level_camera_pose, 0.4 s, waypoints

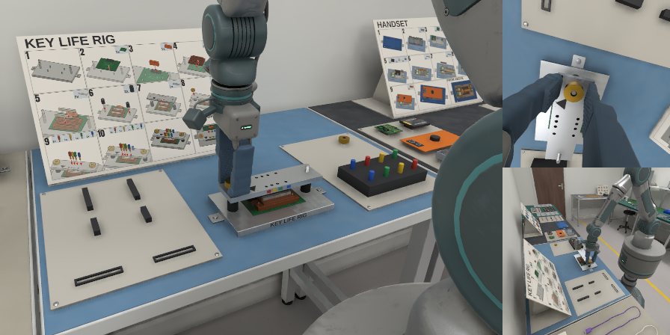R -32 331 611, -4 100 8, -42 -9 90, 36. Base. Camera 396, 1 45 89, 100 -2 0
R492583403496600508458491590036 B500500500

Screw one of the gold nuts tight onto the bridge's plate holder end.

R490583400491600502403491521036
